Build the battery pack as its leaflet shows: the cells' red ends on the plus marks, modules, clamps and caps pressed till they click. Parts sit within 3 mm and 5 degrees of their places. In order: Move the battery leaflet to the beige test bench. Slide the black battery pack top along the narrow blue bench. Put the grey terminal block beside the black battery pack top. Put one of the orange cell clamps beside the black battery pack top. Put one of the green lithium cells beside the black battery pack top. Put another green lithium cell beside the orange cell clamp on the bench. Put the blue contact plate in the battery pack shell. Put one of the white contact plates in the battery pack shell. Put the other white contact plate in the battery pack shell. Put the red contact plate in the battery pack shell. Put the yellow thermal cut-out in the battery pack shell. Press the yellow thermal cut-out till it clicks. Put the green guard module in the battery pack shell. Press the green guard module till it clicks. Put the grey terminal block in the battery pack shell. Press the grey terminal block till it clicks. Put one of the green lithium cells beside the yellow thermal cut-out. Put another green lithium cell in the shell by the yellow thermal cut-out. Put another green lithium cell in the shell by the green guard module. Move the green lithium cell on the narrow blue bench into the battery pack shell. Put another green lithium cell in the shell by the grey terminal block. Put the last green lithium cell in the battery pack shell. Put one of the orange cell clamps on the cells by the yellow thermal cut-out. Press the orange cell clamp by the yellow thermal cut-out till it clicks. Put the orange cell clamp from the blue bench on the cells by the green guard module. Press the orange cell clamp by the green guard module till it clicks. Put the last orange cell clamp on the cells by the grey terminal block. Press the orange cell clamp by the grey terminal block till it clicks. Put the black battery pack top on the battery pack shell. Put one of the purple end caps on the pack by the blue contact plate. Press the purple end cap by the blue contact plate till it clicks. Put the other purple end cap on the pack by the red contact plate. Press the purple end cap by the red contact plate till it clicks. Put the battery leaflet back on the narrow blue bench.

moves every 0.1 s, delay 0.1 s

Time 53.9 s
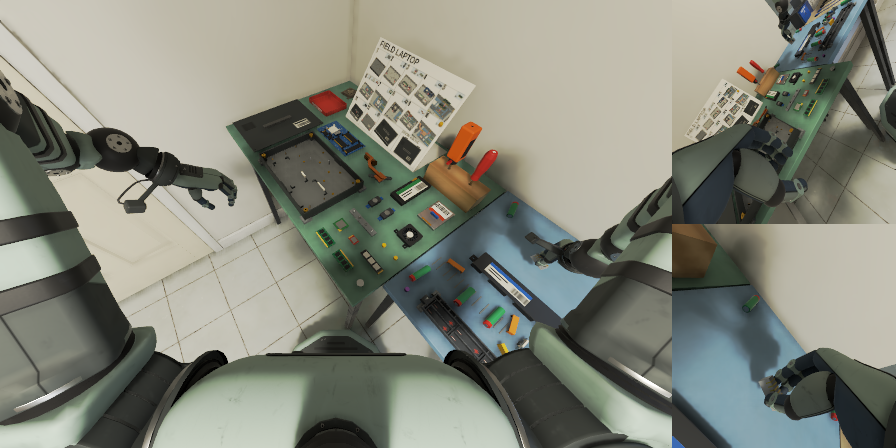C558 R633640304500600501582499557004t513529605i520547606m505543605r492535548e588528283 L433610330500600500406500466030t512482604i518439605m503439605r490439602e433520285 E500558

R491513494m499491495r500501499
R499510498
hold
R500500499
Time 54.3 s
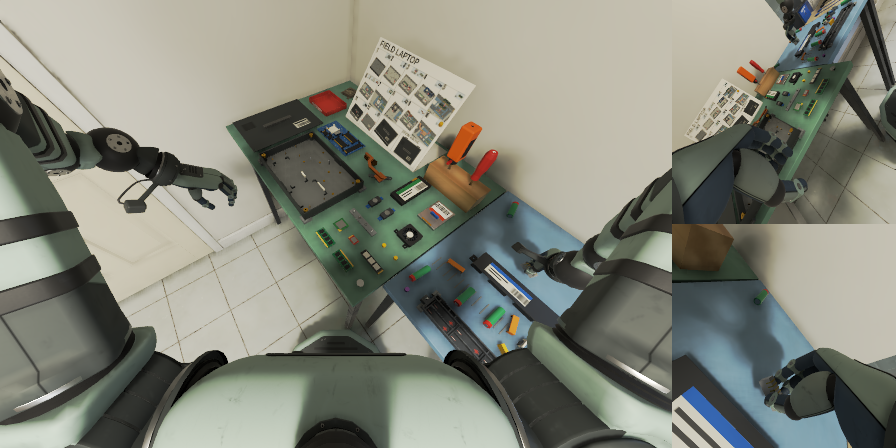C558 R629644301500600501582499557004t513529605i520547606m503542605r492536547e587530284 L433610330500600500406500466030t512482604i518439605m503439605r490439602e433520285 E500558

hold
R499499499500499500500
R499499500499496499500
R500500499498492499500
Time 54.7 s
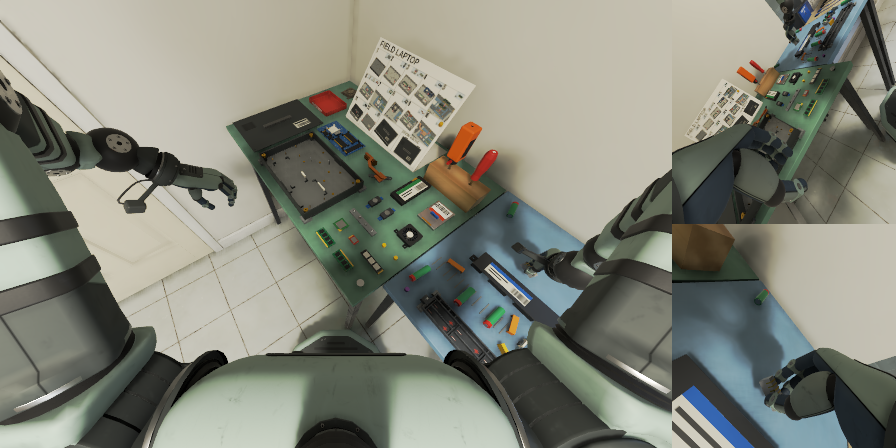C558 R629644301500600501582499558004t513529605i520547606m503542605r492536547e588530284 L433610330500600500406501466030t512482604i518439605m503439605r490439602e433520285 E500558

R499500499498490499500
R499499499499490498500
R499499499499490498500t499514496m501491495
R499500500498490498500
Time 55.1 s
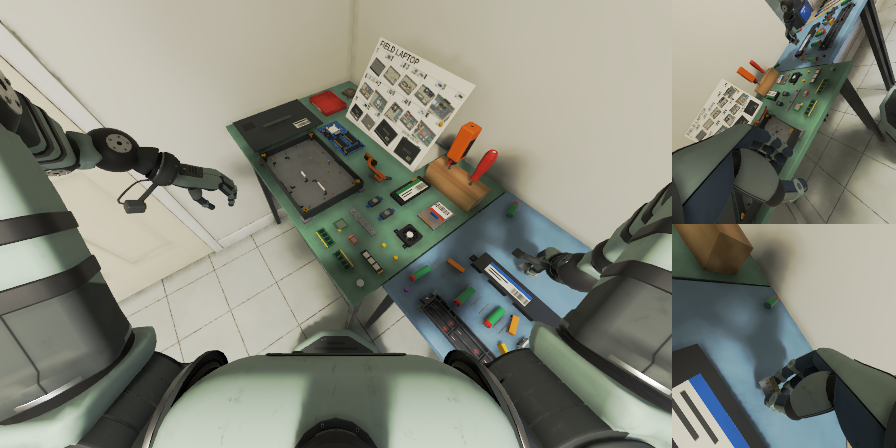C558 R628645301503600498573499568004t513529605i520547606m503542605r492536547e590530283 L433610330500600500406500466030t512482604i518439605m503439605r490439602e433520285 E500558

R499502500498492499500
R499505499499494499500
R500508498t500516495
R500510499500499500500
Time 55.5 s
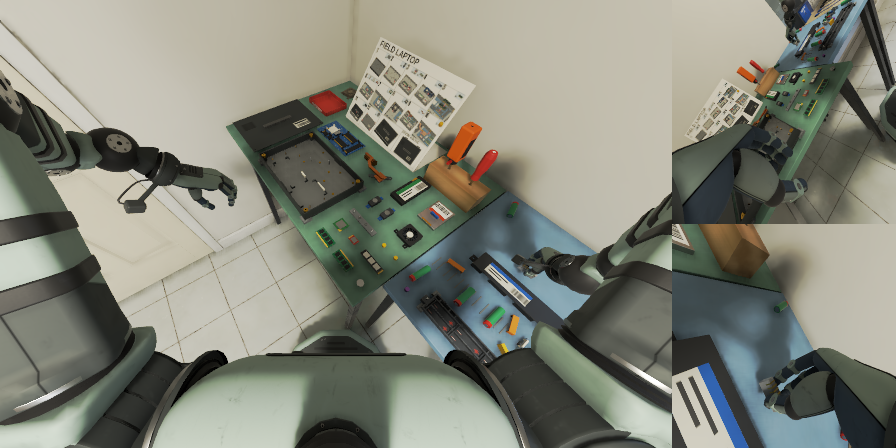C558 R628646301505600496565500576004t512527605i520546605m502541604r492536547e592531282 L433610330500600500406500466030t512482604i518439605m503439605r490439602e433520285 E500558

R499511499
R499511499
R499507499
R500502499
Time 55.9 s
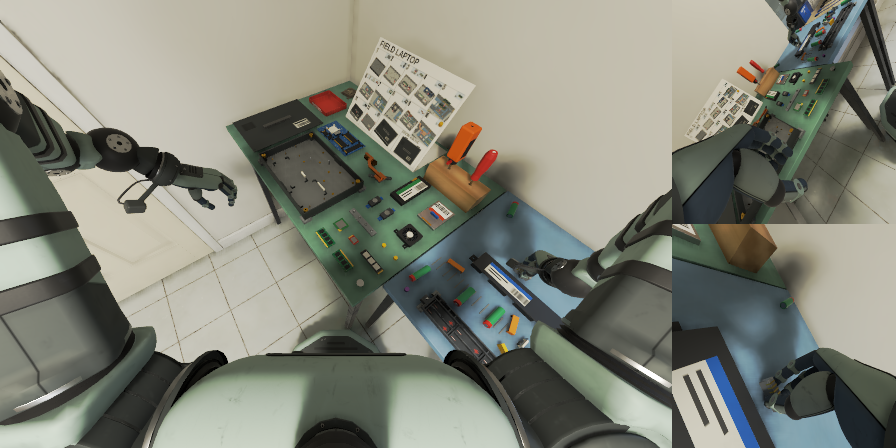C558 R628651301505600496565500576004t512528605i520546605m502541604r492536547e594535284 L433610330500600500406500466030t512482604i518439605m503439605r490439602e433520285 E500558

hold
hold
Rt500508498i499497499m502495497
Rt499500500i500499500m500499500
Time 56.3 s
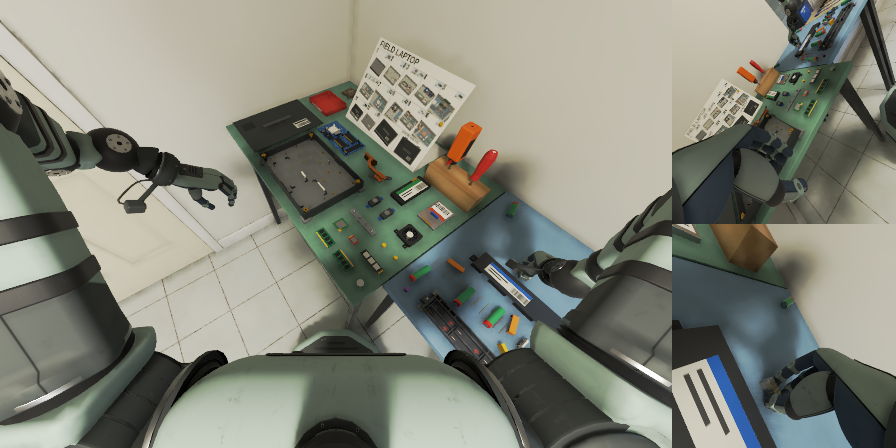C558 R628651301505600496565500576004t512527605i520546605m502541604r492536547e595536284 L433610330500600500406500466030t512482604i518439605m503439605r490439602e433520285 E500558

Rt500499500i500501500m500501500
hold
Rt500500499i500502500m499501500
Ri500502500m499502500
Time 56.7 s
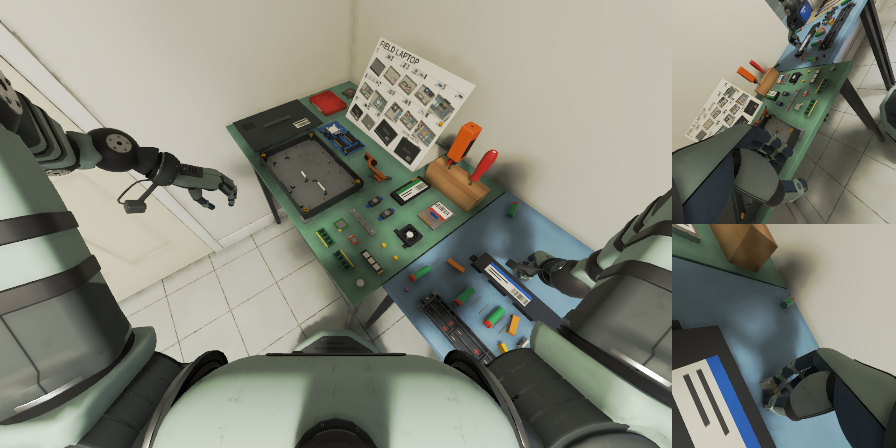C558 R628651301505600496565500576007t512525606i520547605m502542604r492536547e595536284 L433610330500600500406500466030t512482604i518439605m503439605r490439602e433520285 E500558

Rt500497499i500505500m499508500r500499502
Rt500498500m501509501r500499504
Rt500500499m502507501r500499504
Rt500502500m503503501r500499505
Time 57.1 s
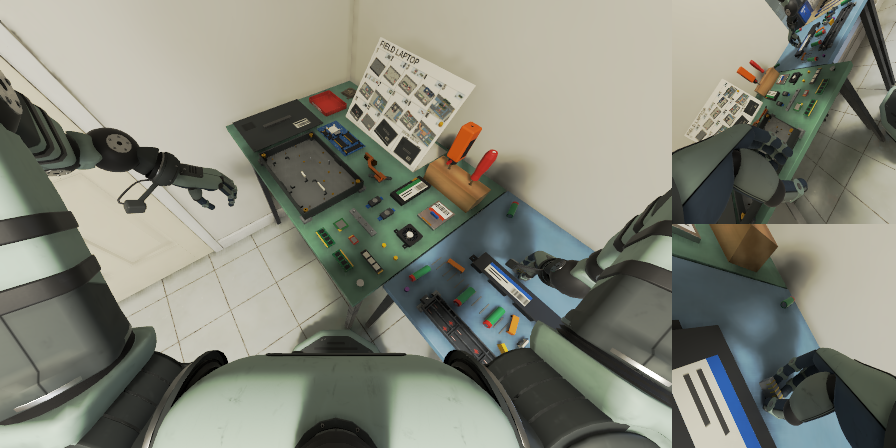C558 R628651301505600496565500576015t512524605i520552605m501550605r492535550e595536284 L433610330500600500406500466030t512482604i518439605m503439605r490439602e433520285 E500558

Rm502501500r500499504
Rm502501500r500499504
Rr500500502
hold
Rm501500500
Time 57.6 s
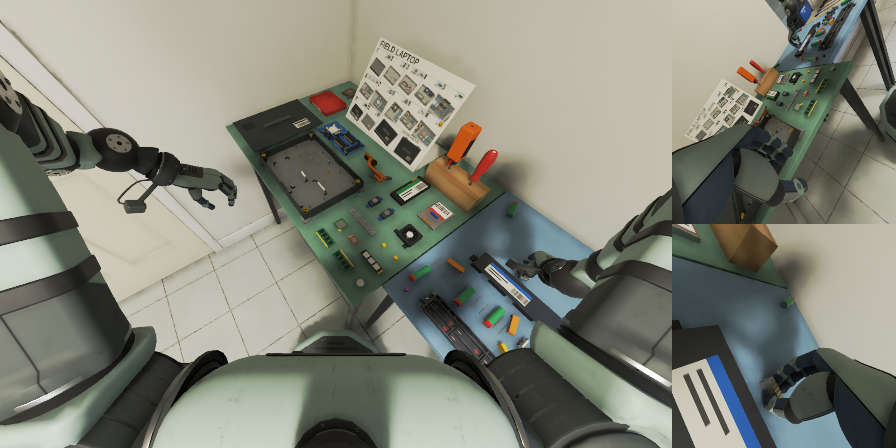C558 R628651301505600496565500576015t512526605i520553605m505553605r492534555e595536284 L433610330500600500406500466030t512482604i518439605m503439605r490439602e433520285 E500558

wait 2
R500487499
R503476499
R517471500501501500500
R535474501501503501500
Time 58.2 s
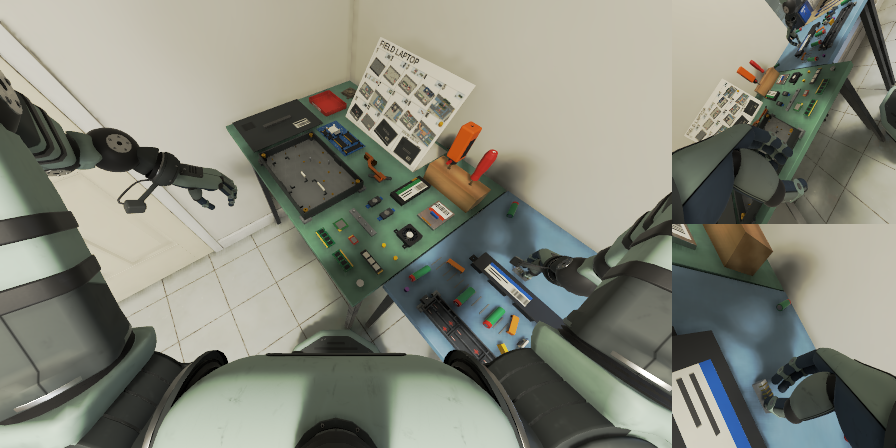C558 R629646301505600496565500576015t512526605i520553605m505553605r492534555e592532282 L433610330500600500406500466030t512482604i518439605m503439605r490439602e433520285 E500558

R552484502501505501500
R562494503501507501500
R567499503501507501500
R568499503501507501500
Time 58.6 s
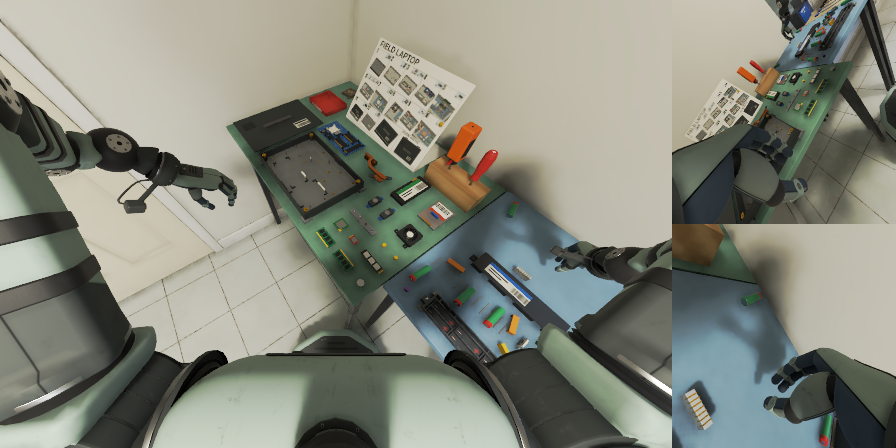C558 R649640303503600497570500571015t512526605i520553605m505553605r492534555e598531277 L433610330501600500406501466030t512482604i518439605m503439605r490439602e433520285 E500558

R567499503502507501500
R565499503502507501500
R558500503501506500500
R549501503501505500500
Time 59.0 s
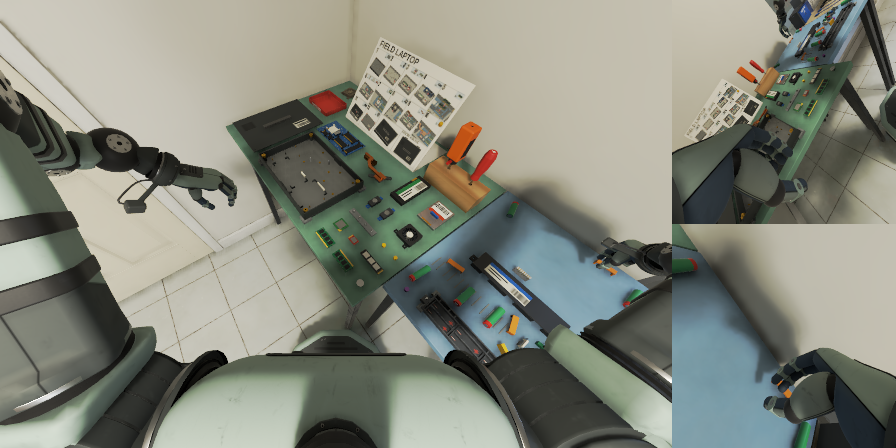C558 R677640304500600499577501564015t512526605i520553605m505553605r492534555e610543272 L433610330500600500406500466030t512482604i518439605m503439605r490439602e433520285 E500558

R529506502
R510511501501501499500
R500507500
hold
